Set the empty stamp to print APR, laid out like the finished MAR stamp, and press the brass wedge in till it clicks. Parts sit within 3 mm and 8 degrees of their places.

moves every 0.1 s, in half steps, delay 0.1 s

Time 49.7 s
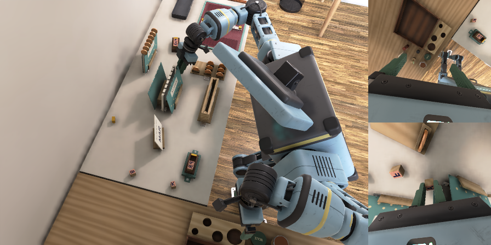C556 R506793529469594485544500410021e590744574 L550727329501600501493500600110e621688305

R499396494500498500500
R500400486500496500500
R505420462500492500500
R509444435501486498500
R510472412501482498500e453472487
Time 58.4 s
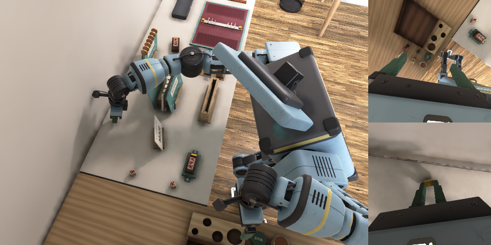C556 R438801459483598498490500600021e517744493 L550727329501600500493500600110e621688305

R513426495500496500500
R529428486501488498500
R551442472501478498500e506456543
R571458462498470499500
R585466459498466499500
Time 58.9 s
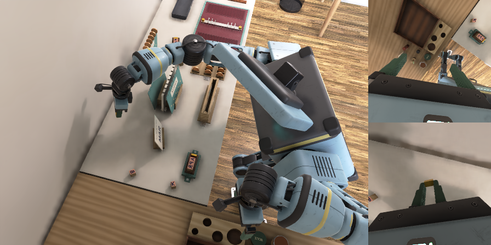C556 R448784453483598496475500597021e519733503 L550727329501600501493499600110e621688305

R590468455498464499500
R591468454500462497500
R589470452500462497500
R590476451500462500500
R593484450500462500500
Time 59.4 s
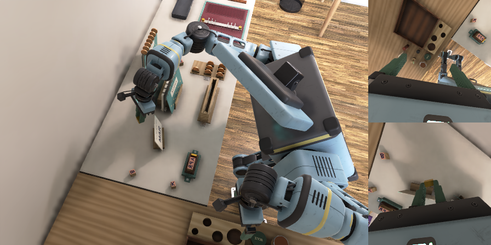C556 R473776441485598490443499582021e521728512 L550727329501600501493499600110e621688305

R595492452500462497500
R595502452500460497500e501492498
R594514453500460497500
R591522454500462500500
R591532454500464500500
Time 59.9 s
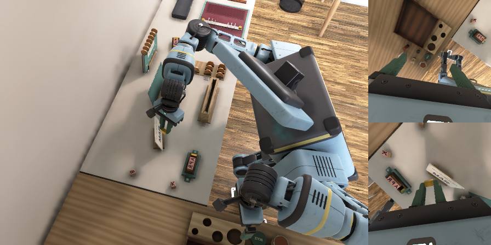C556 R498778428490598486417499556021e521728511 L550727329501600501493500600110e621688305

R588534454498464499500
R586538457500464497500
R581538461501466498500e490514466
R563534469500474500500e494510474
R542528478498484499500e496510478
